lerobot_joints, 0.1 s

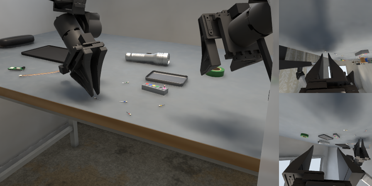R joints 15 49 63 21 57 -28, 630 -68 911, 45 68 -57, -84 54 -2, 75. L joints 0 53 69 65 42 -99, 510 203 821, -8 -74 -67, 99 -11 -1, 16. Camera 101 -252 1085, 73 55 -40, 61 -79 3
{"right_j1.pos": 15.1, "right_j2.pos": 49.3, "right_j3.pos": 62.9, "right_j4.pos": 20.8, "right_j5.pos": 57.2, "right_j6.pos": -28.4, "right_grip.pos": 100, "left_j1.pos": 0.1, "left_j2.pos": 53.0, "left_j3.pos": 69.0, "left_j4.pos": 65.2, "left_j5.pos": 42.3, "left_j6.pos": -98.9, "left_grip.pos": 21}

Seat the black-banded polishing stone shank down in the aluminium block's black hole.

{"right_j1.pos": 15.1, "right_j2.pos": 49.3, "right_j3.pos": 62.9, "right_j4.pos": 20.8, "right_j5.pos": 57.2, "right_j6.pos": -28.4, "right_grip.pos": 100, "left_j1.pos": 0.1, "left_j2.pos": 53.8, "left_j3.pos": 69.0, "left_j4.pos": 64.2, "left_j5.pos": 42.3, "left_j6.pos": -98.9, "left_grip.pos": 21}
